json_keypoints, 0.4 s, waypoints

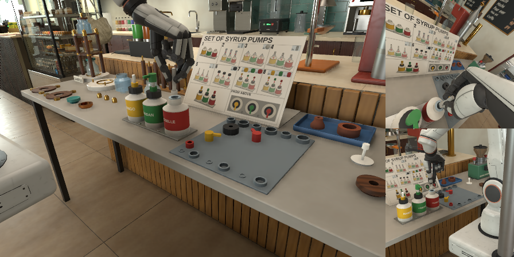R 571 -95 180, 0 0 -100, 59 -81 0, 1, tips 21 55 176, 33 76 178, 9 78 178, -14 60 82, -31 58 74. Base. Camera 19 -576 338, 73 55 -41, 59 -81 -4
{"arm": {"points": [571.2, -95.7, 300.0, 564.9, -86.7, 180.1, 577.3, -103.7, 180.0], "thumb": [20.9, 54.8, 176.3], "index": [33.4, 76.5, 178.0], "middle": [8.8, 77.8, 178.1], "ring": [-14.0, 59.6, 82.1], "little": [-31.0, 58.0, 74.5]}, "base": [0.0, 0.0, 0.000]}

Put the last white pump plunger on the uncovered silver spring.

{"arm": {"points": [568.2, -92.3, 296.0, 564.8, -85.6, 175.8, 576.5, -101.8, 176.2], "thumb": [20.2, 59.0, 175.0], "index": [33.5, 74.5, 176.8], "middle": [8.5, 74.3, 176.4], "ring": [-14.2, 60.1, 81.5], "little": [-30.5, 58.1, 74.6]}, "base": [0.1, 0.0, 0.000]}
